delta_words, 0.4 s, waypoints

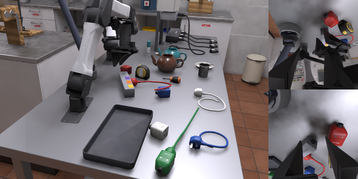R -74 416 1128, 2 98 -21, 43 18 88, 60. L -110 315 1227, 2 76 -65, 97 -18 -18, 62. Camera 488, 1 45 90, 100 -3 0

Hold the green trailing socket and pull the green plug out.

R right 2 away 6 tipaway 2 cw 1 L right 5 up 10 away 35 tipleft 1 close 1
